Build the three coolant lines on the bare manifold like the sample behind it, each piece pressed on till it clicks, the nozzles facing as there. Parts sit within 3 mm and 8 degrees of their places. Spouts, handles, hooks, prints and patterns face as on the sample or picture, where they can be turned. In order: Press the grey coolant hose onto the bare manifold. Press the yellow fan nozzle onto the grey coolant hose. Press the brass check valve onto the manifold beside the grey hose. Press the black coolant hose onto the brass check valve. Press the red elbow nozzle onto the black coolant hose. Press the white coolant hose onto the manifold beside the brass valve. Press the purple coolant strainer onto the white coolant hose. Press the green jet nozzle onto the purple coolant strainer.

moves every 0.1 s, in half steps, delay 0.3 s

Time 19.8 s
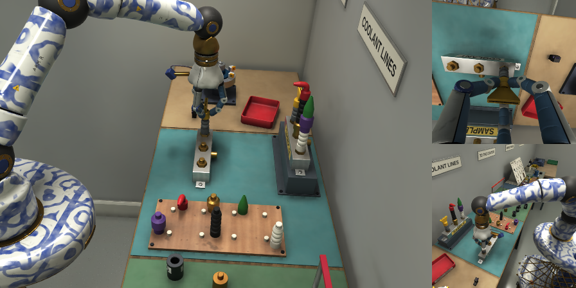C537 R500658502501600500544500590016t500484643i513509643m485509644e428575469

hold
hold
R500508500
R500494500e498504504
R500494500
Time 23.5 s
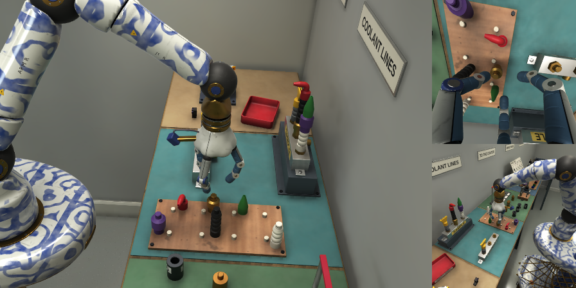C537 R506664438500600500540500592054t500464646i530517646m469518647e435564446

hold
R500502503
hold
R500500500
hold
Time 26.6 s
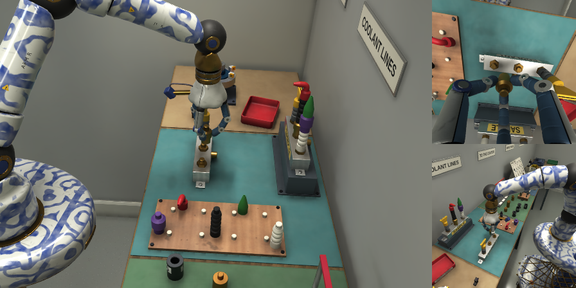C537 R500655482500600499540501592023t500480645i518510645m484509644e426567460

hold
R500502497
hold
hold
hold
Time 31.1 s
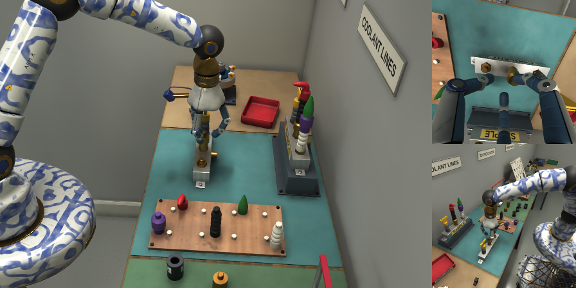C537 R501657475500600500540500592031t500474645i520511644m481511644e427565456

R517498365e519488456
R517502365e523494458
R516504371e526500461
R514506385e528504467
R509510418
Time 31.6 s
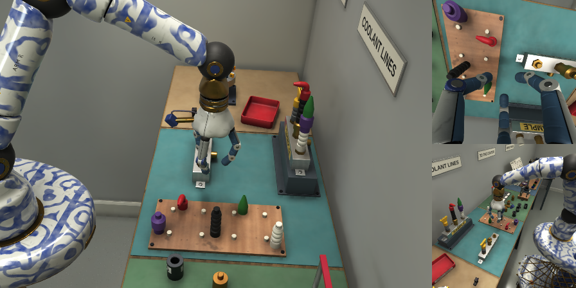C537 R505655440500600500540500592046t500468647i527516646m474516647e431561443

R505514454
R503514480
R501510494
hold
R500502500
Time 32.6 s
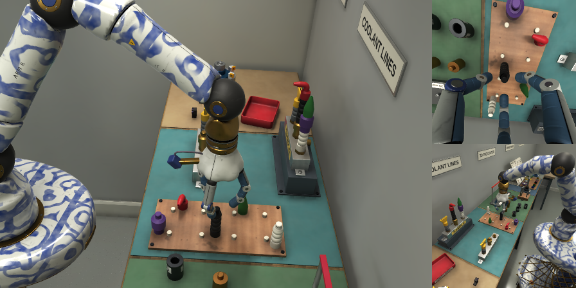C537 R508659417500600500540500592046t500468647i527516646m473516647e437562438

R500546500t500512500i490494500m511494500
R500544500t500511500i490494500m505497500
R499532498t500505500i496497500m505497500
R500518500m502498499
R500508500t500504498i494497497m508495497
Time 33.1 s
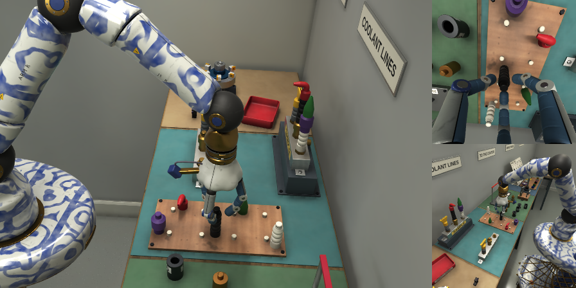C537 R508669417500600500540500592024t500481647i517510647m482511647e441565439

Rt500508497i491495496m511494495
Rt500506498i493496497m507496497
Rt500506498i492496497m508496497
R500498500t500507497i491495496m509495496
R500486503
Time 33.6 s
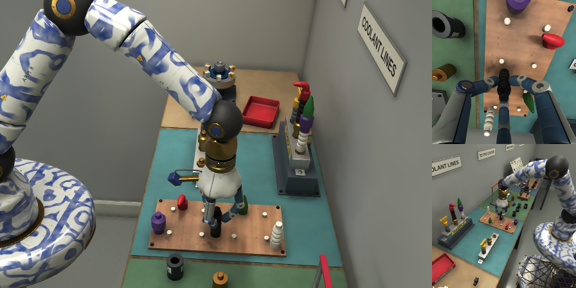C537 R508670418500600500540500592019t500483646i516509646m486508646e442565439

R498472511t500506497i492495496m508495496
R495456536500498500500t500505498i493496497m507495497e472486513
R492448563m507496497e463484520
R489446586500496500500e458484524
R487450600m507496496
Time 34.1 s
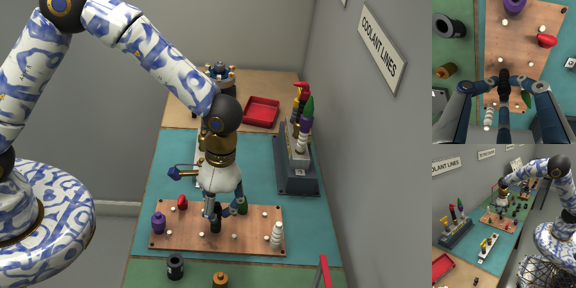C537 R508665421500600500539500592018t500483646i516509646m486508646e438564440

R487452607500496500500
R488454611501496502500
R486458612501496502500
R486460612501496502500
R486460612500494500500e482508533
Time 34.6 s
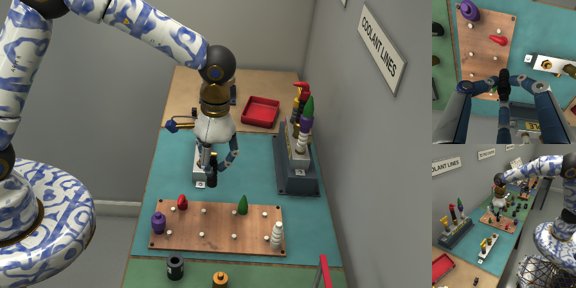C537 R504651447500600499536500593018t500483646i516509646m486508646e428560446

R487462610e486512535
R486466602503496500500e492514533
R488472588503496500500
R491484564t500506497i492495496m507495496
R495494541
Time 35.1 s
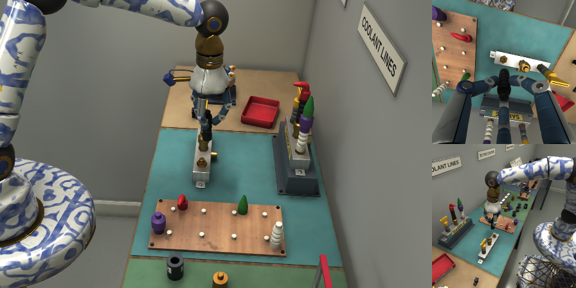C537 R501641475500600499533501594018t500483646i516509646m486508646e424563454

R499502518
R501506504t500507497i491495496m508495496
Rt500508497i490494495m510494495
R499502498
hold
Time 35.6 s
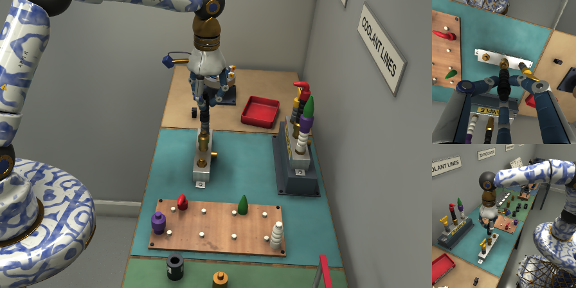C537 R499640485500600500532500595018t500483646i516509646m486508646e424565457

hold
Ri491494495m509495495
Rt500507497m508495496
R502502499t500509496i488493494m511493494
R502514499t500518490i478487485m522487485
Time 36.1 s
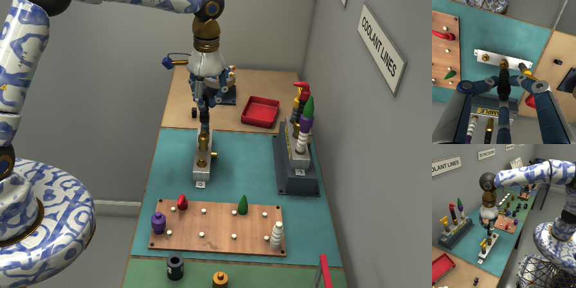C537 R499640485500600500532500595018t500483646i516509646m486508646e424565457

R499526498t500528482i467481473m532481473
R499530498m532481473
R500528500
R500522500
R500516500
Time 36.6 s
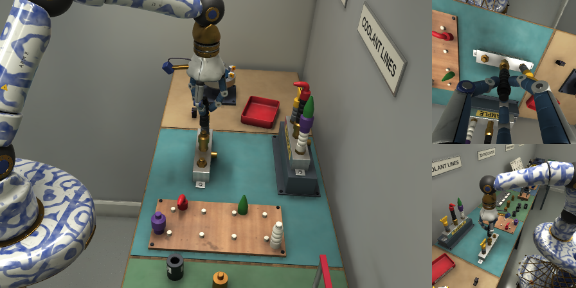C537 R499645485500600500532500595016t500484645i515508645m487507645e425565458

R499516498
R499518498
R500518500
R501520502
R500520500
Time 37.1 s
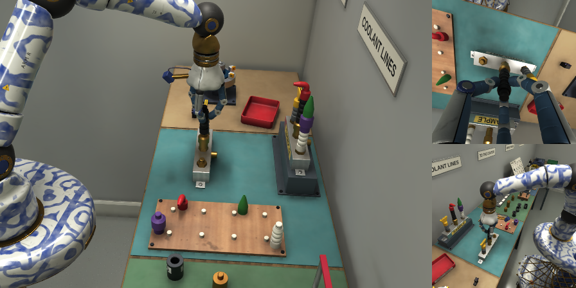C537 R499651485500600500532500595016t500484645i515509645m487508645e425566459

R500522500
R500522500498500501500
hold
hold
R500506500
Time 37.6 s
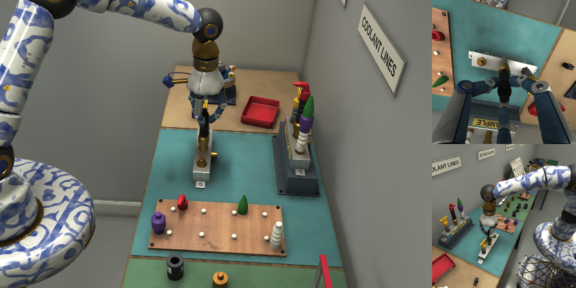C537 R499652485501600500532500595015t500485645i514509645m487508645e426567459

R500494500
R500492500e496502505
hold
R500494500
hold
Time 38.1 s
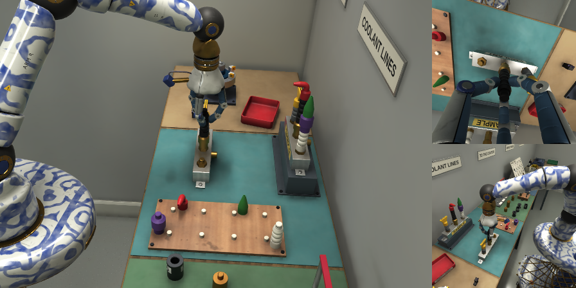C537 R500652485500600500532501595016t500484645i514509645m487508645e426567460

Rt500521488i474485482m526485481
R500498500t500507497i490494495m510494495
R500502500t500499500i501500500m499500500
R499504498t500499500
Rt500499500i501501500m499501500
Rt500498500i501501500m499501500
Rt500494500i505503500m494504500
R500502500t500487500i512507500m486508500
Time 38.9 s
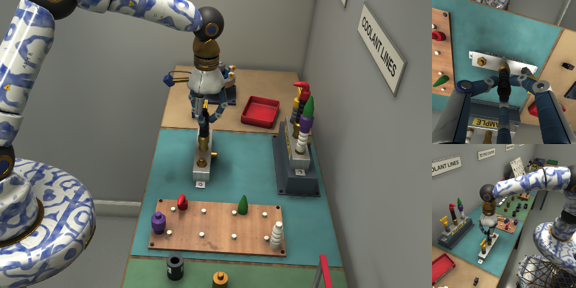C537 R500652485500600500532500595020t500482646i517510646m485509646e425567460

Rt500487501i512507501m486507501
Ri508504501m491505501
R500498500
R500488500
R499474496500498500500
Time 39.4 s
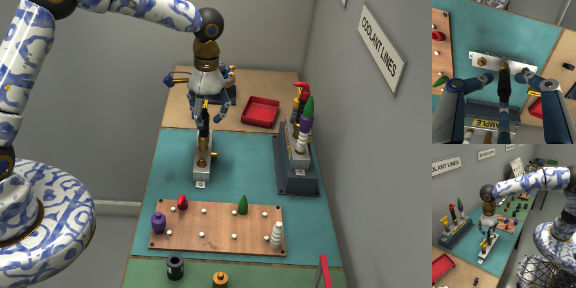C537 R500652485500600500532500595049t500468646i528517646m472516646e426567460

R494462475500488500500
R487458450500476500500
R480480420500464500500
R477510402500454500500
R476532393500450500500
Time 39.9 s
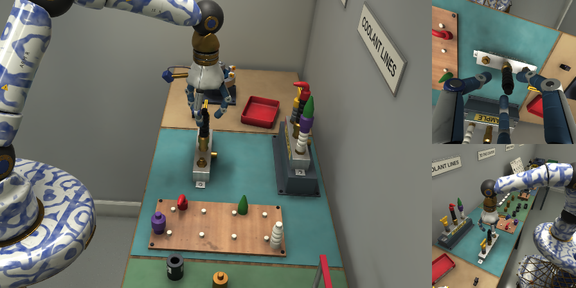C537 R498644478500600500520500598051t500467647i529516646m471517647e423563455

R474542395498450501500e488476454
R474550397498452501500
R476554401498454501500
R480556410498458501500
R482556426497466500500
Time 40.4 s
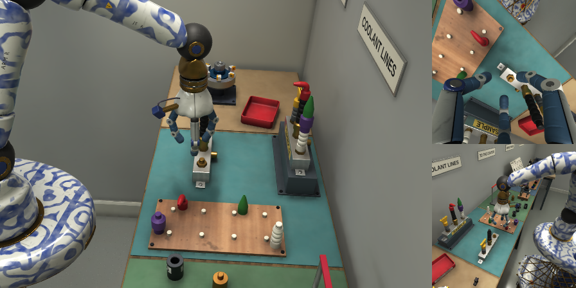C537 R492653453500600501480499598051t500467647i529516646m471517647e420555440

R488548454497478500500
R493536478
R498522494500498500500
R500512500
hold
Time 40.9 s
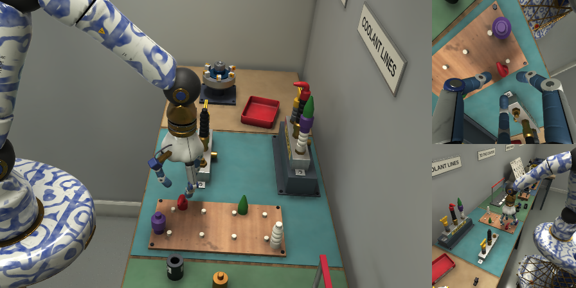C537 R488667437500600500455500590051t500467647i529516646m471517647e423555436

R500502500
hold
hold
R500518503t500502500i498499500m502499500
R500536503t500508500i493496500m507496500e517514520
R500542503t500512500i490494500m510494500
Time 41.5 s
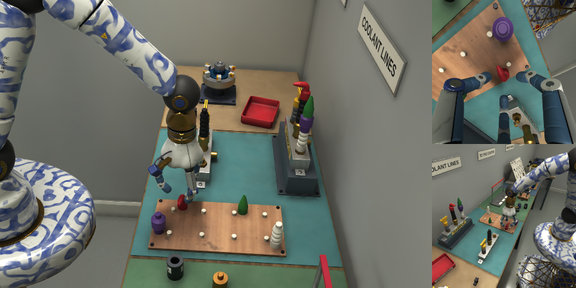C537 R488668437500600500455500590051t500467647i529516647m471517647e424555436

R500538500t500512500i490494500m510494500
R500528500t500503499i495497499m505497499
R500518500t500513495i483491492m517490492
Rt500503500i497499500m503498500
Rt500507497i491495496m509495496
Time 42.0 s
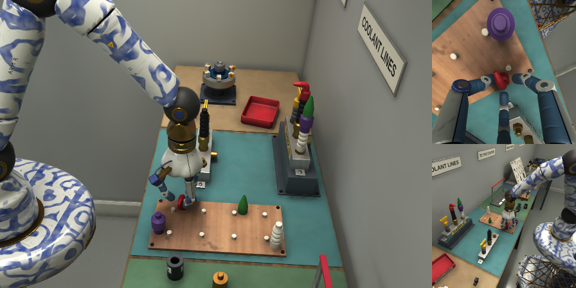C537 R488677438500600500455500590027t500479647i519511647m481511647e429559440

Rt500516492i481489488m519489488
Rt500520488i475485482m525485482
R500498500t500517491i479488486m521487486
R500486500t500516492i481488488m520488487
R500468503
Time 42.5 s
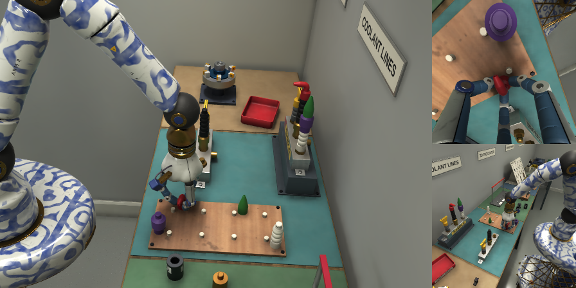C537 R488679438500600500455500590018t500483645i514508645m485509645e430559440

R504442515500512500500
R507420530500524500500
R513412550500542500500
R517414567500556500500e470494517
R519420576500562500500e480502530
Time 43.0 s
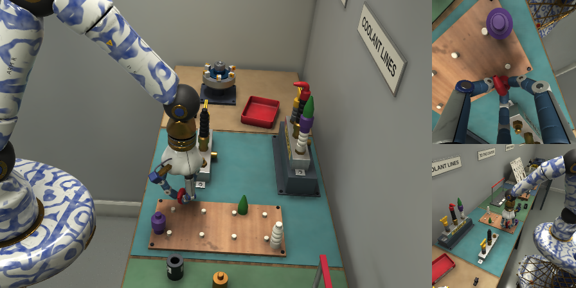C537 R489670440500600500461500592018t500483645i514508644m485509645e424556438

R518428581500566500500i481489488
R518434581500568500500
R521440582501568502500
R521442582503566500500
R520444580502566499500
